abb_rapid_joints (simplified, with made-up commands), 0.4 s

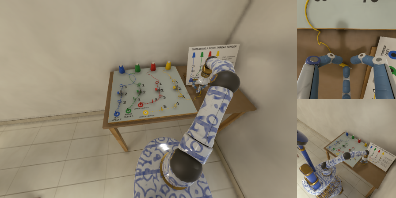R joints 41 54 18 61 -16 67 4, 568 -320 792, 0 0 -100, 88 -47 0, 22, tips 0 -19 133, 17 10 133, -16 9 133. Torso joints 408. Base. Head -6 51. Camera 15 142 1426, 62 -7 -78, -11 -99 0
MoveAbsJ [41.3,54.1,18.2,61.2,-15.8,66.9,4.1], v10, fine, tool0;
g_MoveTo 21.9;
Set_thumb [0.0,-19.1,132.8];
Set_index [16.6,9.7,133.0];
Set_middle [-16.1,9.1,133.3];
Set_torso [408.2];
Set_base [0.0,0.0,0.0];
Set_head [-6.5,51.4];

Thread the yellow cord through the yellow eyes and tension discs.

MoveAbsJ [42.4,57.0,20.8,55.3,-18.4,70.9,-11.7], v60, fine, tool0;
g_MoveTo 12.2;
Set_thumb [0.0,-14.1,132.0];
Set_index [11.1,6.5,130.9];
Set_middle [-10.5,6.2,131.2];
Set_base [0.0,-0.1,0.0];
Set_head [-6.4,51.4];
